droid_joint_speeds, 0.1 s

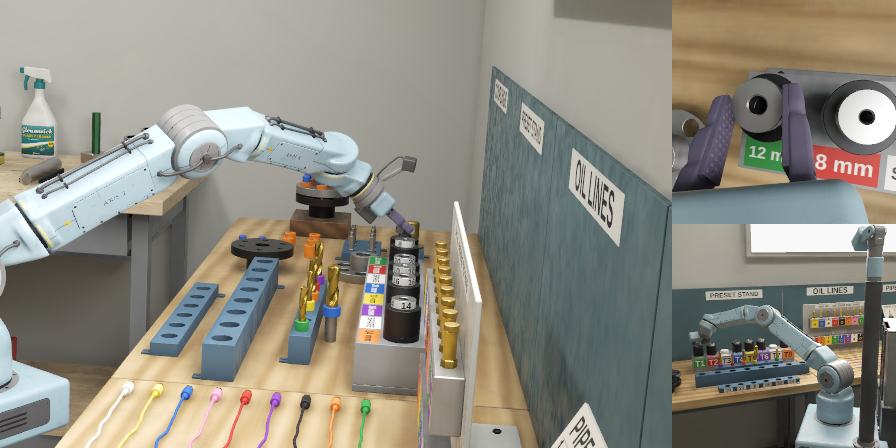R joints 31 56 27 52 -78 47 -132, 800 -332 149, 55 -53 -64, -69 -72 0, 35. Torso joints 471. Base. Camera -975 -1392 563, 81 56 -20, 57 -82 6

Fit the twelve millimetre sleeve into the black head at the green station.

[-0.01, 0.01, -0.03, 0.04, -0.03, -0.05, 0.09, 0.99, 0.000, 0.000, 0.000, 0.00]
